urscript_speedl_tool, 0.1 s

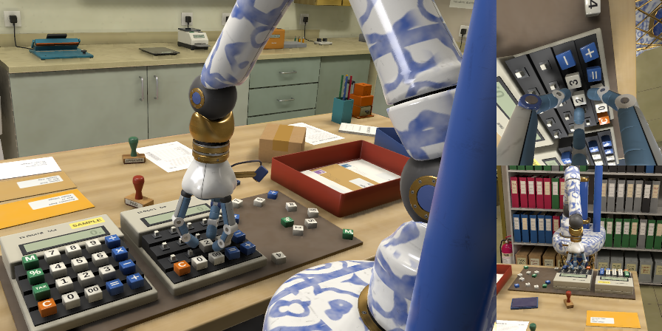R -47 425 741, -1 100 -1, -20 -1 -98, 30, tips 0 -23 146, 20 11 146, -20 11 146. Base. Camera 487, 2 36 93, 100 -6 0

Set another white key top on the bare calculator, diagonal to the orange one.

speedl(in_tool([0.023, -0.020, -0.070, 0.00, 0.00, 0.35]), a=5)
rq_move(201)
set_thumb([0.000, 0.000, 0.000])
set_index([0.000, 0.000, 0.000])
set_middle([0.000, 0.000, 0.000])
set_base([0.000, 0.000, 0.00])
